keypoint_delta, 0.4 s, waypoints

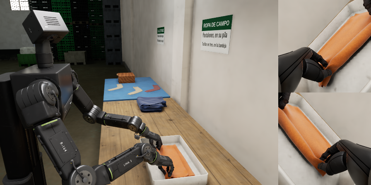R 122 637 808, 17 98 6, 92 -18 36, 3, tips 15 32 104, 19 48 106, 2 48 106, -11 41 103, -23 41 92. L 94 639 1012, 17 98 -1, -98 17 4, 1, tips 17 -34 104, 18 -49 106, 2 -45 105, -11 -40 102, -23 -41 92. Base. Camera 1470, 0 28 96, 100 1 0

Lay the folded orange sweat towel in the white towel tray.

R493500498474505489527495509t498483500i499514499m502515499r500520499l499519501 L493499501472506500528496498t495518501i500486500m502485501r500479501l500478500 B500500500
